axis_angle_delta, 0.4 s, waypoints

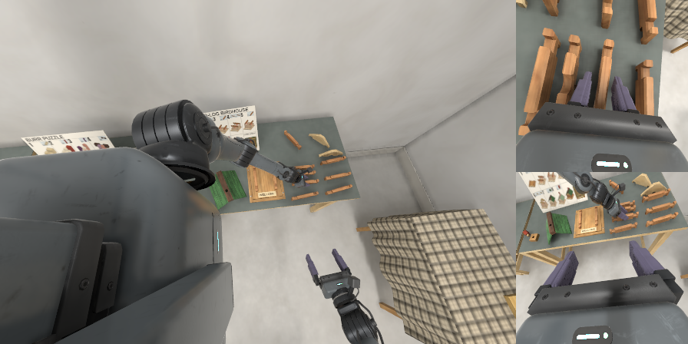R 395 -29 335, -8 81 -58, 100 6 -5, 94. L 499 353 33, 64 0 -77, 0 -100 0, 38. Base. Camera 166 56 1044, 4 36 -93, 99 -11 0

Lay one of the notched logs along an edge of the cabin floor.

right position: 0.0 0.0 0.0
left position: 0.0 0.0 0.0; gripper: 0.0
base: 0.0 0.0 0.0
